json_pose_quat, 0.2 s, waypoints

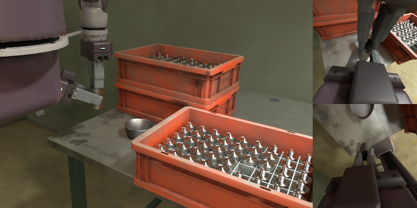R 471 100 199, 0 0 -100, -35 -94 0, 17. L 467 103 156, 76 -49 -43, -54 -84 -1, 35. Camera -93 -479 446, 78 51 -36, 56 -83 3
{"right": {"position": [0.471, 0.100, 0.199], "rotation": [0.002, -0.984, 0.178, 0.001], "gripper": 0.017}, "left": {"position": [0.467, 0.103, 0.156], "rotation": [0.148, 0.811, -0.243, 0.511], "gripper": 0.035}}

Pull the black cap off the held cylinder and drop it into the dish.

{"right": {"position": [0.471, 0.100, 0.210], "rotation": [0.001, -0.984, 0.178, 0.001], "gripper": 0.000}, "left": {"position": [0.467, 0.103, 0.155], "rotation": [0.148, 0.813, -0.241, 0.510], "gripper": 0.025}}
